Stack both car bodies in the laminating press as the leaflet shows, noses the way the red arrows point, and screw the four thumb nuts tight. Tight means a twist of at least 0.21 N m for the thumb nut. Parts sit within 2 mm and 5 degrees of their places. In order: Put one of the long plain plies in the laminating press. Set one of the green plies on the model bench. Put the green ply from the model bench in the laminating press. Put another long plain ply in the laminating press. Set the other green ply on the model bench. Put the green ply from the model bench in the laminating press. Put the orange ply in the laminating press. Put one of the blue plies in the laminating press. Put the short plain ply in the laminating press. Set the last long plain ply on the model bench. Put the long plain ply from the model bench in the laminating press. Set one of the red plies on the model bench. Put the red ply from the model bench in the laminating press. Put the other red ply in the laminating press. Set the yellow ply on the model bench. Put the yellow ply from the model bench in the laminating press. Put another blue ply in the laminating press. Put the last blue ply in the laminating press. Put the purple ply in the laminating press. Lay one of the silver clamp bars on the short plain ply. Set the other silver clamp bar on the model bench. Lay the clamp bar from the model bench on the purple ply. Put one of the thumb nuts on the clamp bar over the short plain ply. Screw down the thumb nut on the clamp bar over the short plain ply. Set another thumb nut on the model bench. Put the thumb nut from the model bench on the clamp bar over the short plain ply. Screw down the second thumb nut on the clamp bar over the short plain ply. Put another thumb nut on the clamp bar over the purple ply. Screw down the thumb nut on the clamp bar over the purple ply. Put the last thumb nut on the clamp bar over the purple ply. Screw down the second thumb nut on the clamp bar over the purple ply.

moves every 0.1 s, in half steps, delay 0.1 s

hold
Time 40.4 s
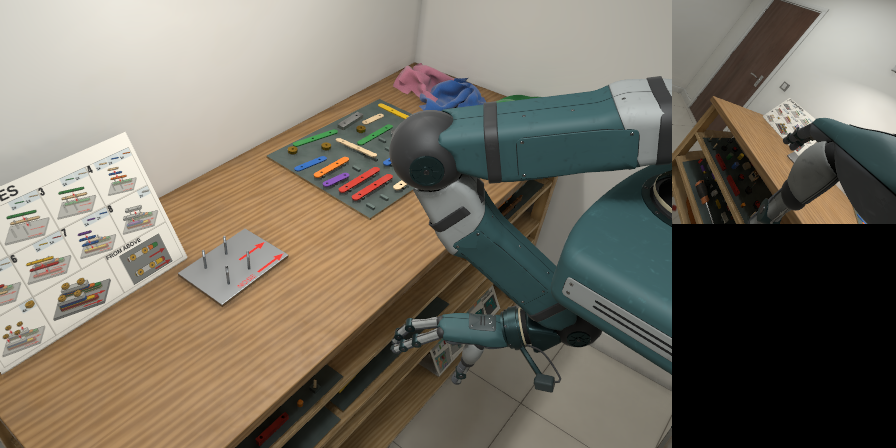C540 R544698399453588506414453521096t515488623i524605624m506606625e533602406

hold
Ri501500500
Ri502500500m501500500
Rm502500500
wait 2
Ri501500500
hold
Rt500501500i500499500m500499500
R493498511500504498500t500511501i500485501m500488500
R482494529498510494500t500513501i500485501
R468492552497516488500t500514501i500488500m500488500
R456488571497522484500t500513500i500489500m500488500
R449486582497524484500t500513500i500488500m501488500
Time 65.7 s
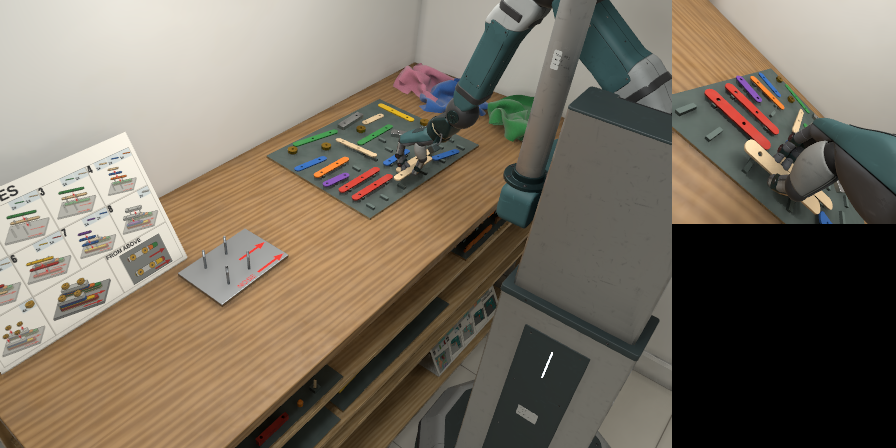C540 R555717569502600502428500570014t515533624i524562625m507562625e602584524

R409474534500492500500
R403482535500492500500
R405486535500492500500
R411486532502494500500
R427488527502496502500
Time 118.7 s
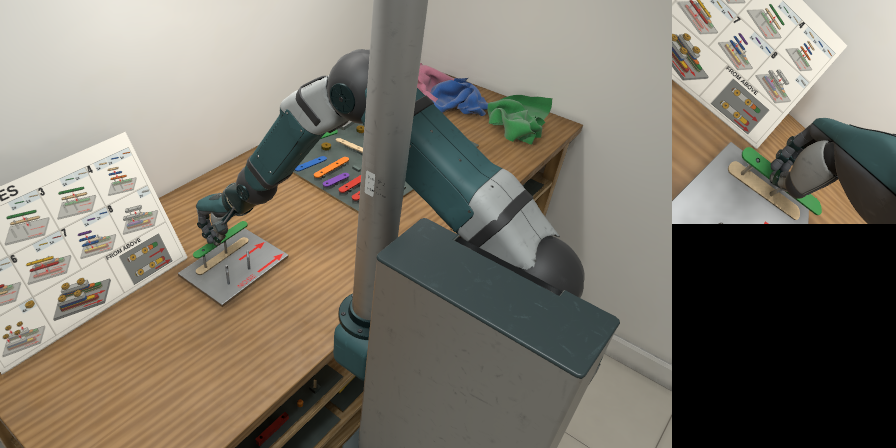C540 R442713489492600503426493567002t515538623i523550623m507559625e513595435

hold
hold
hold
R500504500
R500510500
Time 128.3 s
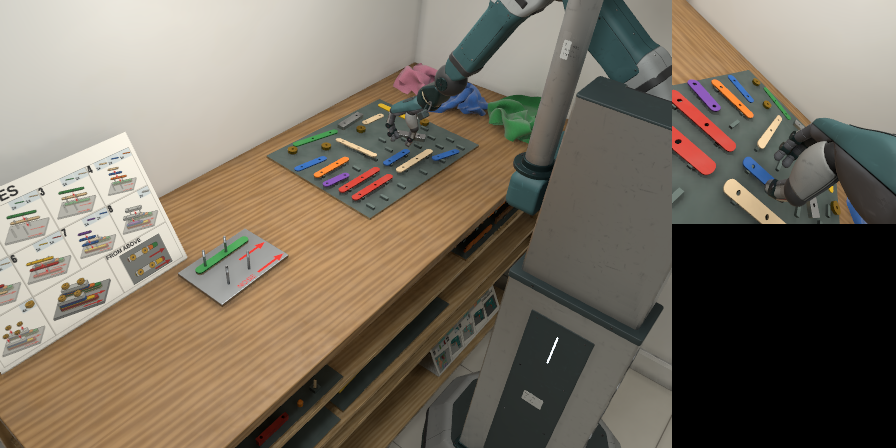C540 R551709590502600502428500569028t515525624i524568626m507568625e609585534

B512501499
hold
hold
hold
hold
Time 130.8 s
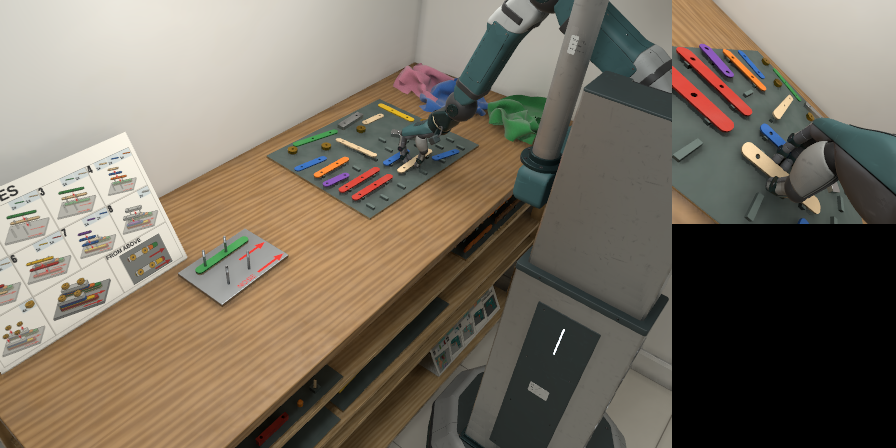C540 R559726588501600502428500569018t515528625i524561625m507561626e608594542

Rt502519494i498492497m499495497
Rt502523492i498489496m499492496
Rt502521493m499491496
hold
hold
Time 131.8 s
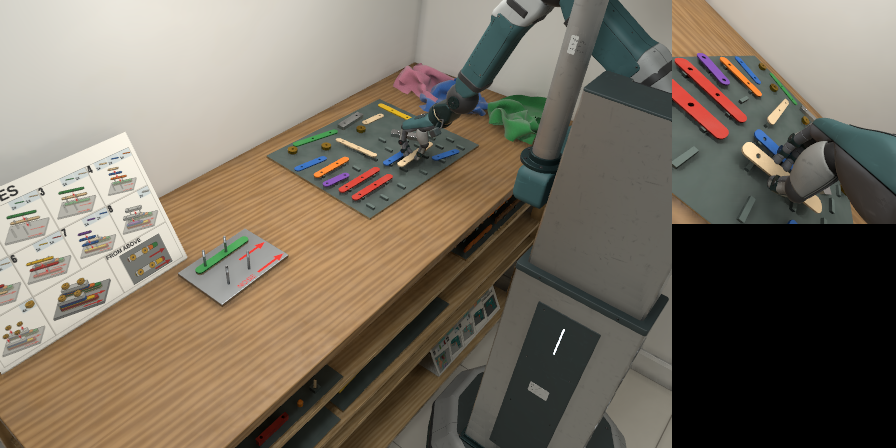C540 R558719588501600502428500569015t515531624i524560625m506561625e610590541

R439454536
R420470547500498502500
R421478545502498502500
R432484537502498502500
R450488528502498502500
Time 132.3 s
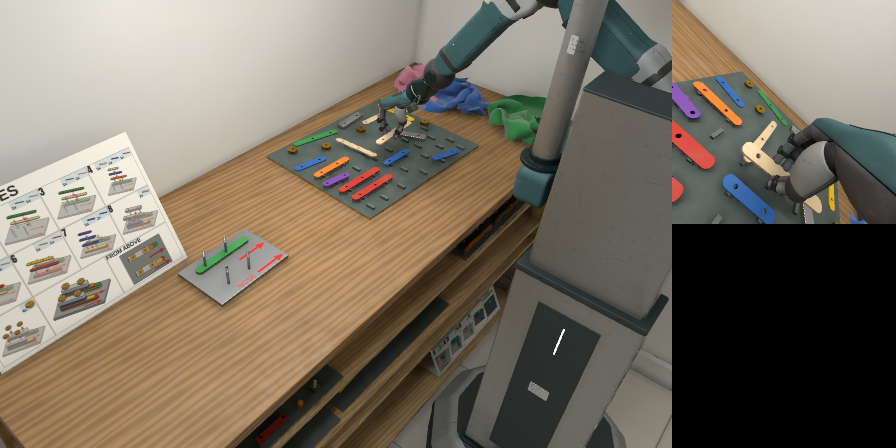C540 R542709598500600502426499568015t515531624i524560625m506561625e609590539

R473494515
hold
R498498500
hold
hold
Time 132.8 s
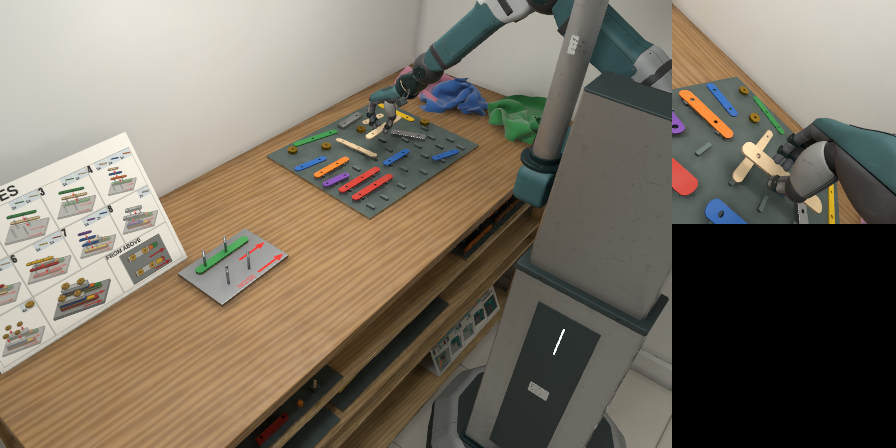C540 R537708601500600502426498567015t515531624i524560625m506561625e606594540

B496500500
B489500500
B481500501
B474500502
B466500502
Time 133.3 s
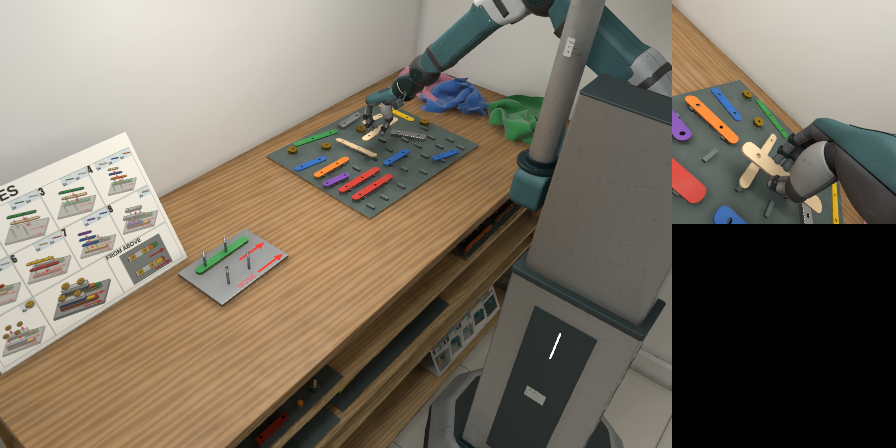C540 R533708597499600502426498567015t515531624i524560625m506561625e604594537

B459500502
B452500503
B446500503
B441500502
B437500502
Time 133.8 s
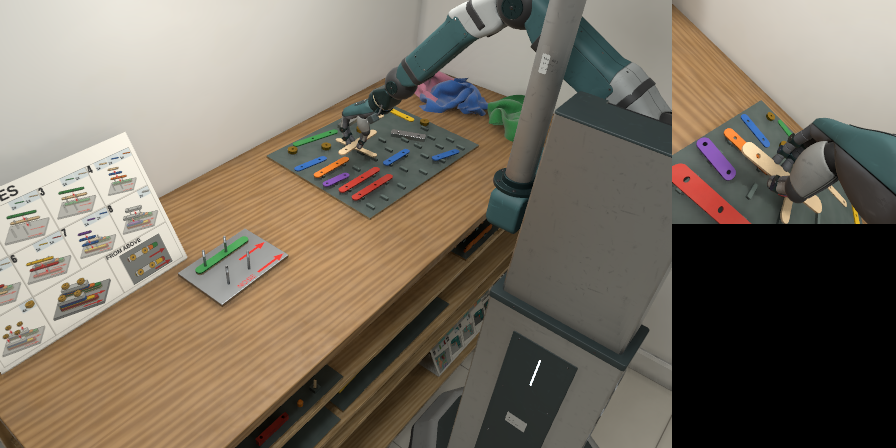C540 R517708579499600502426498567015t515531624i524560625m506561625e589594520

B433500502
B430500502
B427500502
B426499502
B426499502
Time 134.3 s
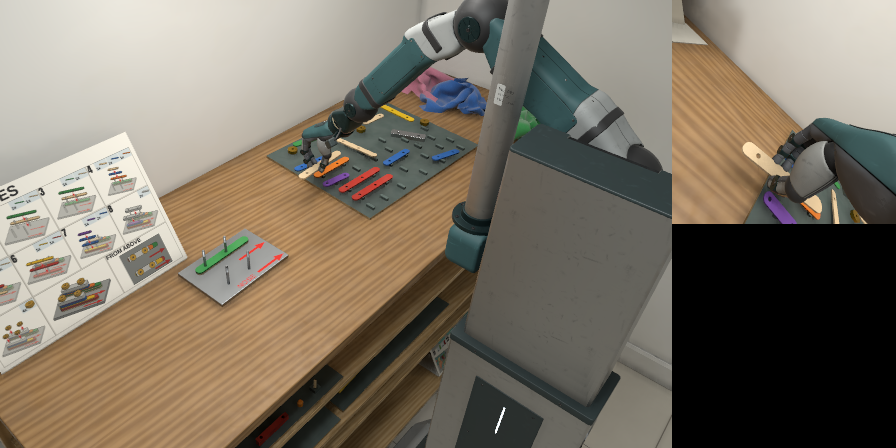C540 R489708547499600502425498566015t515531624i524560625m506561625e560594487

B427500500
B427500499
B429500501
B432500502
B436500502
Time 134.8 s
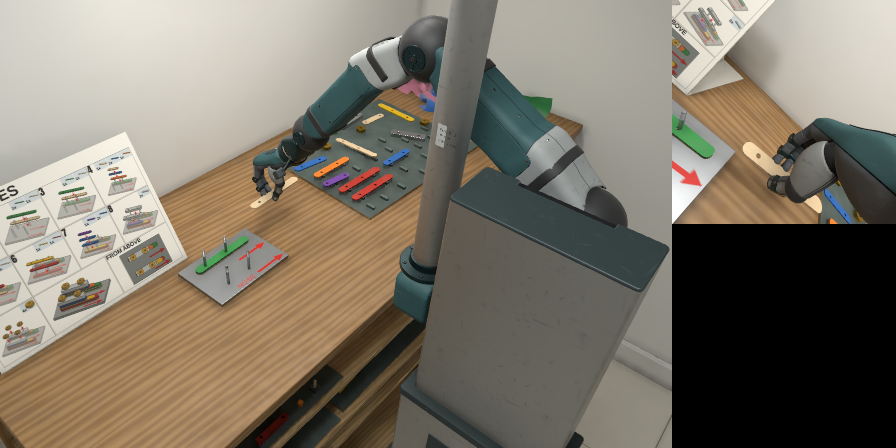C540 R464708518500600502425498566015t515531624i524560625m506561625e535594459

B441500502
B446500501
B452500501
B458500501
B465500501
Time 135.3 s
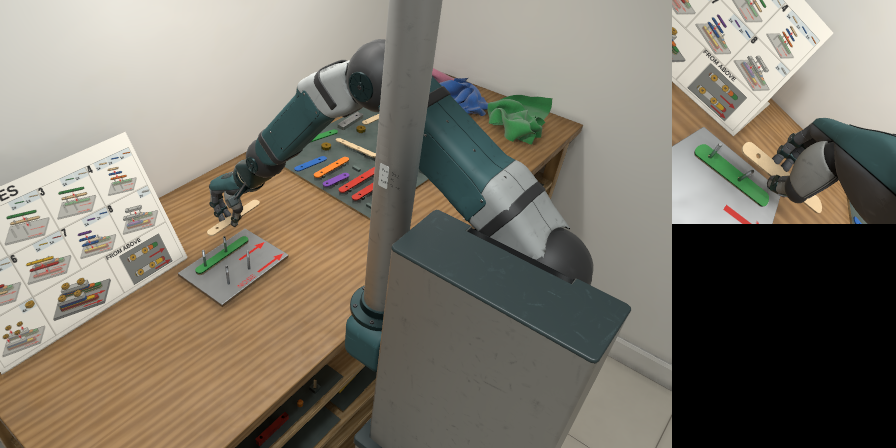C540 R446708497499600502425498566015t515531624i524560625m506561625e517594438

B473500500
B481500500
B488500500
hold
hold
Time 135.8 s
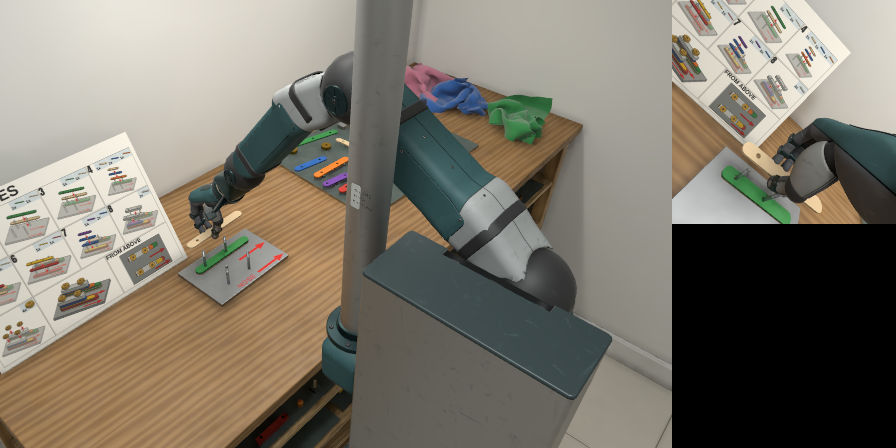C540 R440708490499600502425498566015t515531624i524560625m506561625e511594431

hold
hold
hold
hold
hold
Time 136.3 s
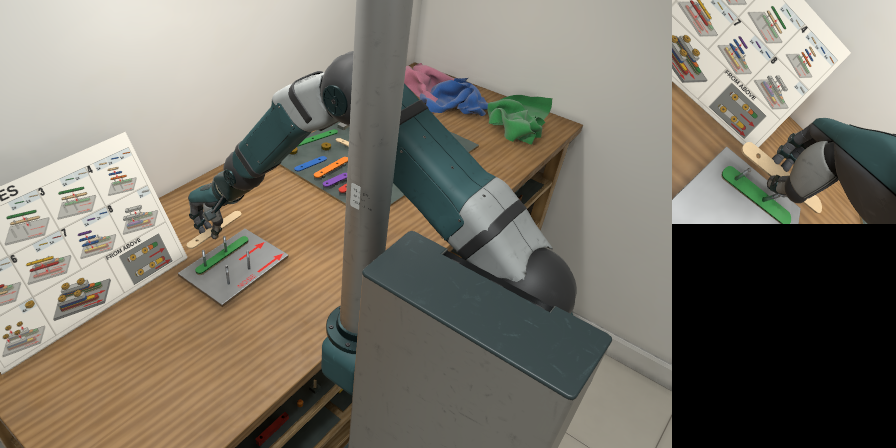C540 R440708490499600502425498566015t515531624i524560625m506561625e511594431

R508510500500502500500
R515520499
R514524501500502500500
R508520500
R504512499
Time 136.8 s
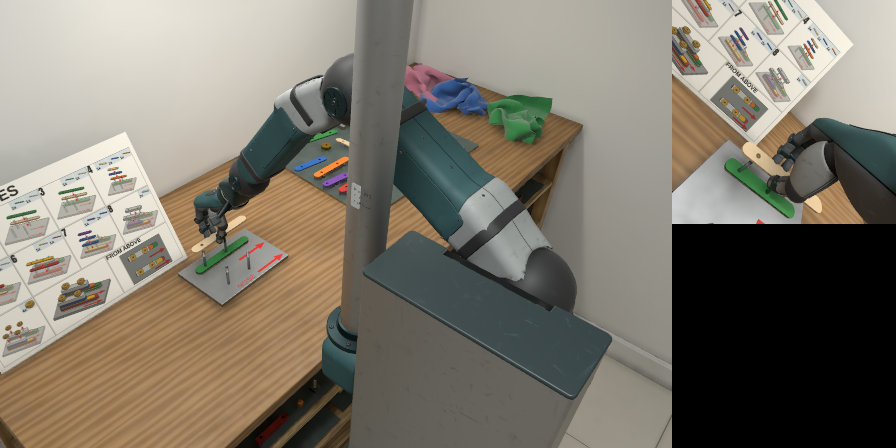C540 R442712490499600502425498567015t515531624i524560625m506561625e511596432

hold
hold
R500500500
R500502500
R500504500
R500504500
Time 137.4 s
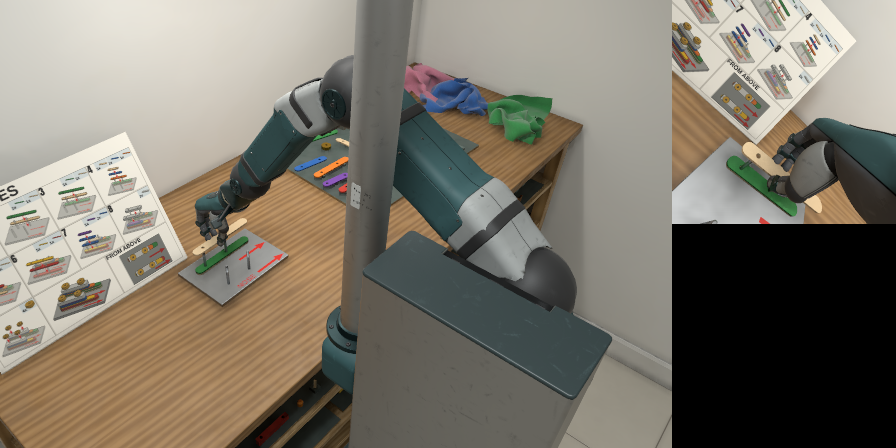C540 R442713490499600502425498567015t515531624i524560625m506561625e511596432

R500504500
R500504500
R500504500
hold
hold
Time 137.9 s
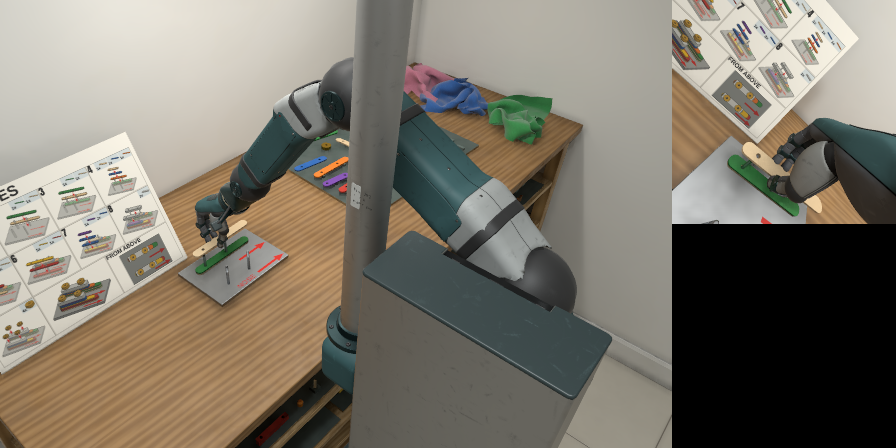C540 R442715490499600502425498567015t515531624i524560625m506561625e510597432

R502500498
R502502498
R500502500
hold
R500502500
hold
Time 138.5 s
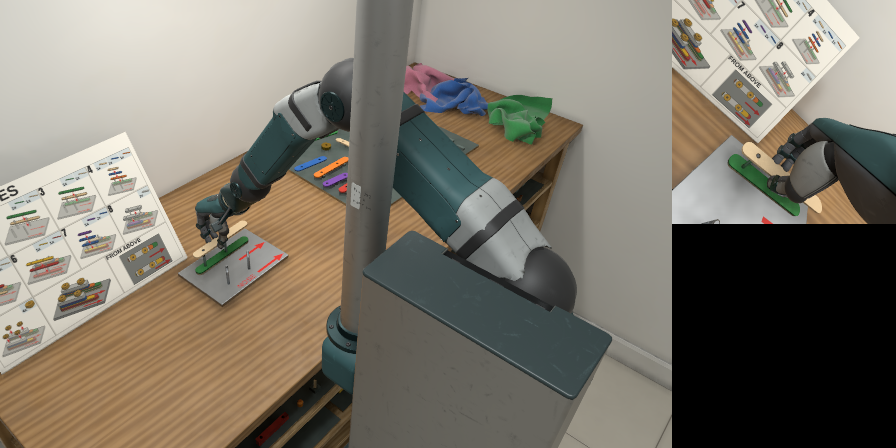C540 R442715490499600502425498567015t515531624i524560625m506561625e510597432

R500502500
hold
hold
R500504500
R500510500
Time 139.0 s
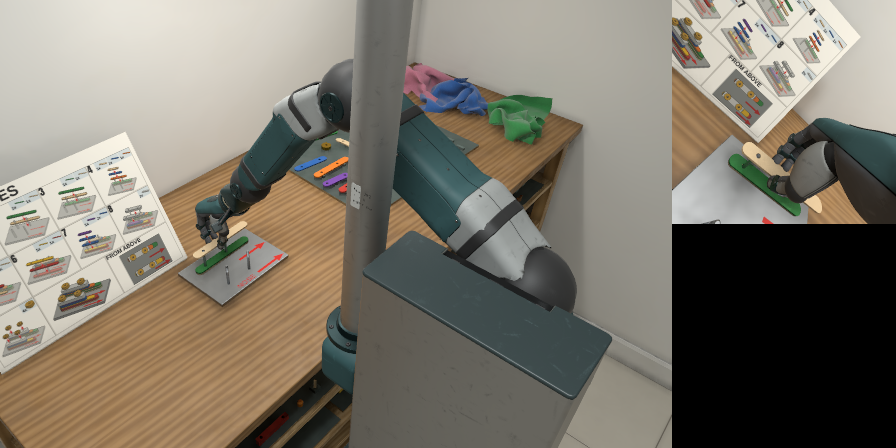C540 R442716490499600502425498567015t515531624i524560625m506561625e510598433

R500512498500502502500
R500510498
R500508500500500500500
R500506500
R500504500
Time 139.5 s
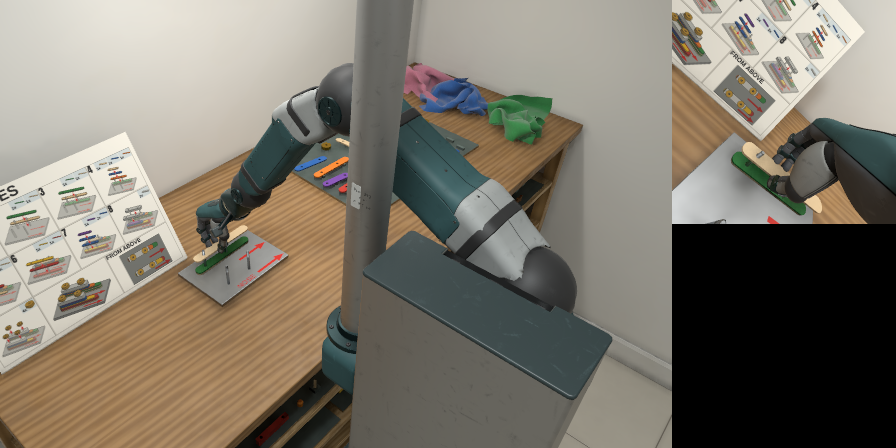C540 R442718490499600502426498567015t515531624i524560625m506561625e509600433

R500504500
hold
hold
hold
R502506498
R502514498
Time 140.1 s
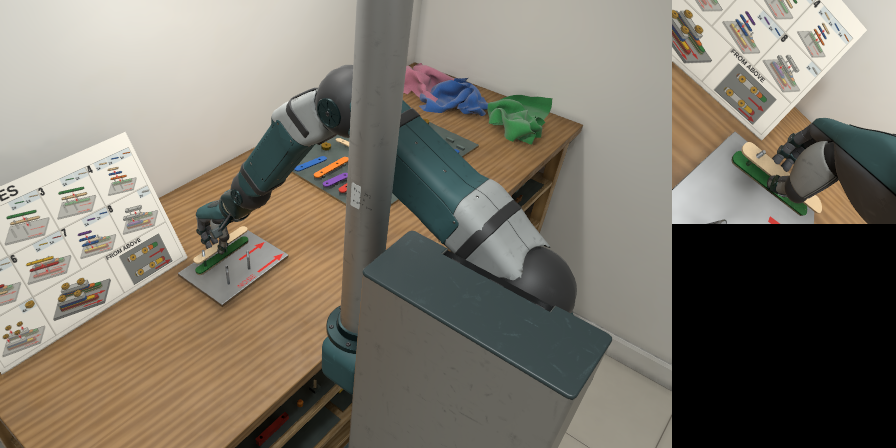C540 R442719490499600502426498567015t515531624i524560625m506561625e509600433

R502518500
R500516500
R500516500
R500516500
R500512500
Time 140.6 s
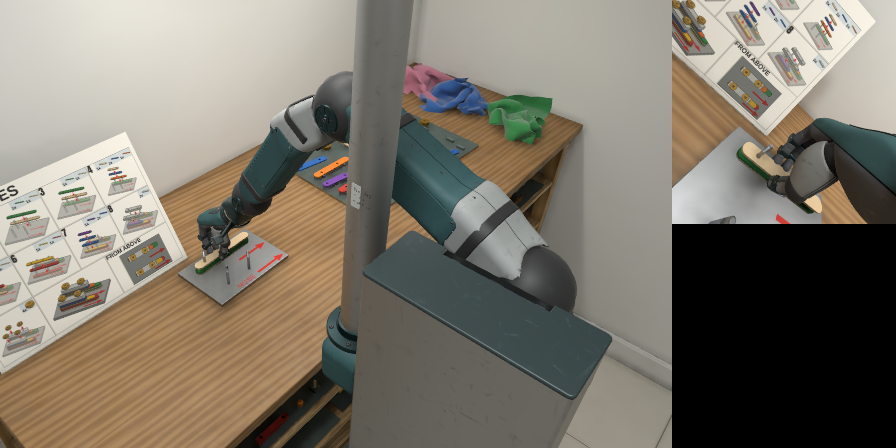C540 R442724490499600502426498567015t515531624i524560625m506561625e508604435

R500506500
hold
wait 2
Rt501510497i499494498m500496498
Rt500501500i500499500m500499500
Rt500498500i500502500m500502500
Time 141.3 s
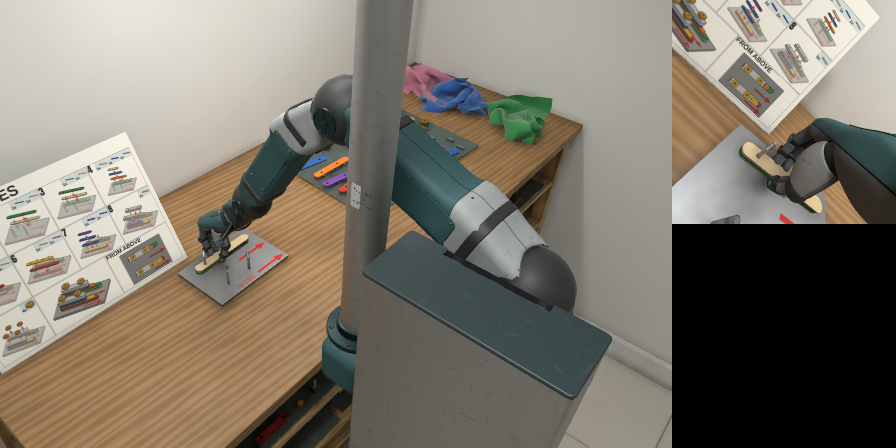C540 R442725490499600502426498567016t515530624i524560626m506562625e508604435

Rt500496500i500504500m500504500
Rt500495500i500508500m500506500
hold
Rt501499500i500504500
hold
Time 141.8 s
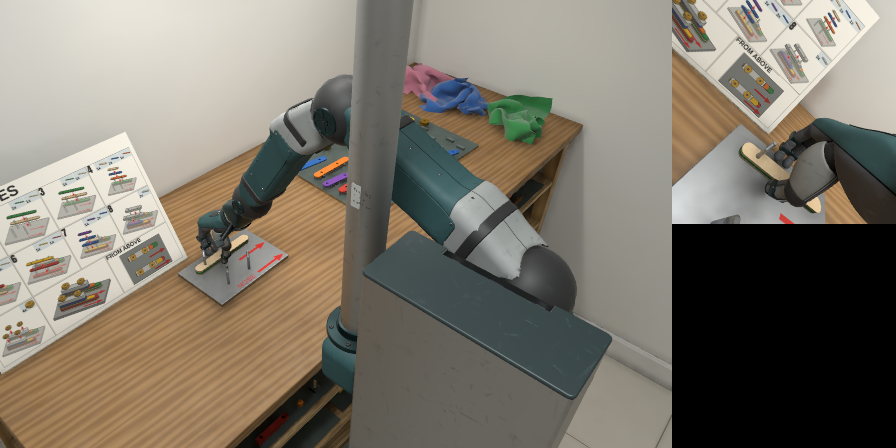C540 R442725490499600502426498567028t515525624i524568626m506568625e508604435

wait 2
R500490500
R500472500
R500452500
R502440498
R502438498
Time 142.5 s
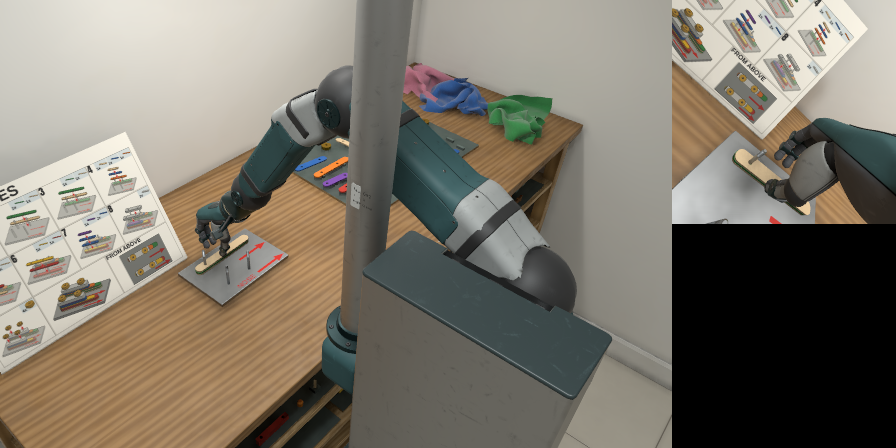C540 R442718490499600502426498567028t515525624i524569626m506568625e509601434

R500444500
R500462500
R500482500
R500496500
hold
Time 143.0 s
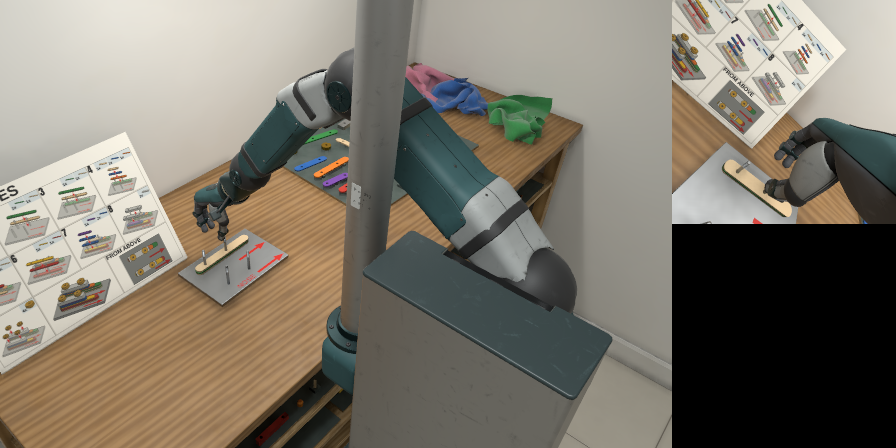C540 R442708490499600502426498567028t515525624i524569626m506568625e512593431

hold
Rt500499500i500502500m500499500
Rt500491502i499511502m500492496
Rt500478502i497523502m499479478
Rt500470500i495528500m499478462
Rt500472497i495525496m500488461
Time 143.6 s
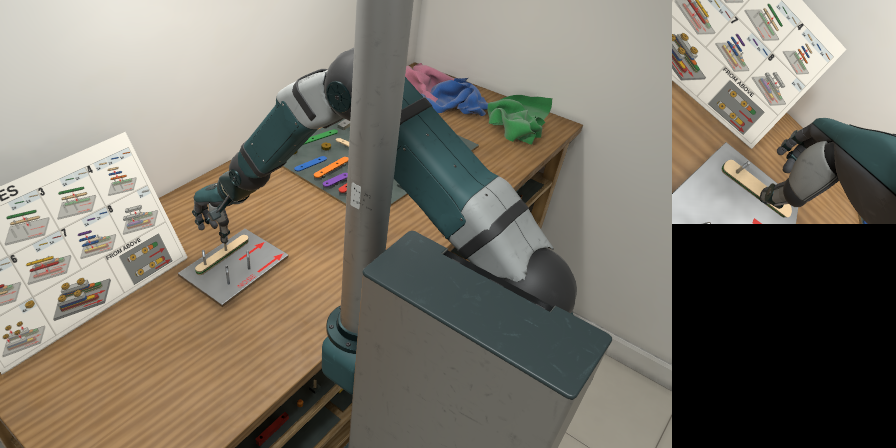C540 R442708490499600502426498567043t515511627i522587628m505551610e512593431

Ri494514496m501496473
Rm501500488
Rm501499495
hold
hold
hold
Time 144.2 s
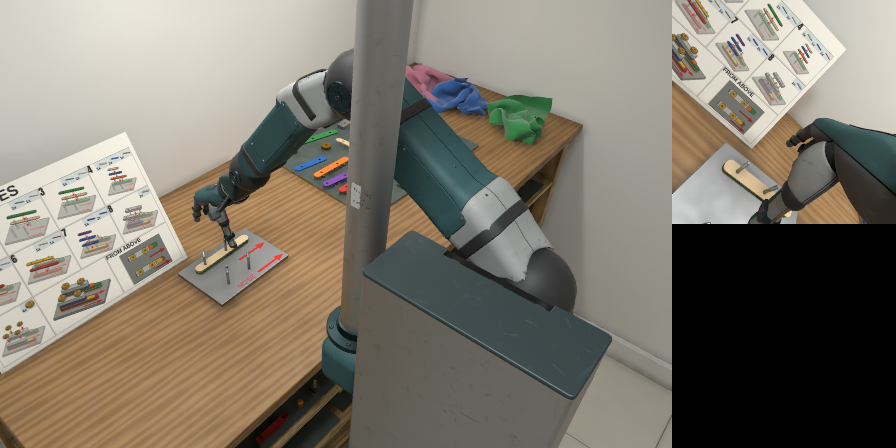C540 R442708490499600502426498567071t515488623i515605624m507543574e512593431

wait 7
R504500501t500501500i500498501
R520500512500504500500t500511501i500483499
R542500525500510502500t500515501
R565500540498516502500t500514498i500487495
R582500549498520502500t500511492i501487484
R593502555498524502500t501513483i501489485
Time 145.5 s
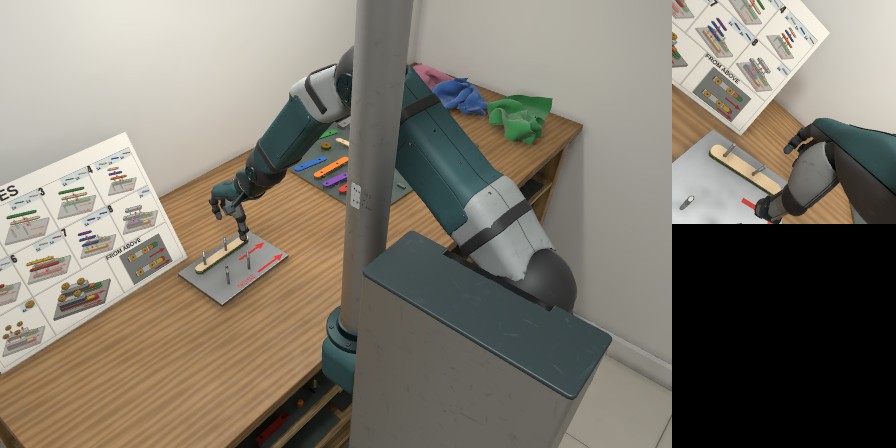C540 R455708497498600501433498574042t515506622i516582618m507543574e517590434

R598502561499526504500i501491489
R600500561499526504500t501511490i501492497
R602500561498524502500t500504498i500500499
R602502561498524502500t499505498i500497499m500500498
R602502561498526502500t500503499i500497500m499500500
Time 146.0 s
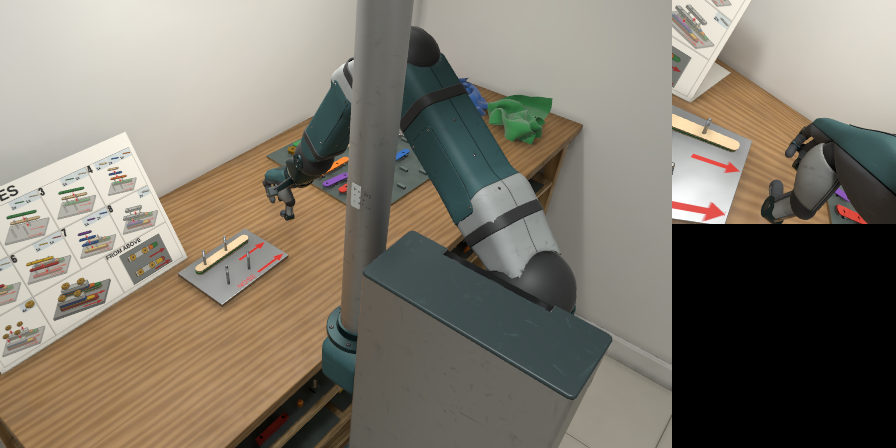C540 R477708510496600500450498587024t517519607i517573607m507543574e526588439

R602502561500526502500t500503499
R602500561500526502500t501502500m500500501
R602500561500524502500t501500500
R602500561500524502500t501504499i501495499m500500498
R604502560500526502500t500502500i500500501m500501500
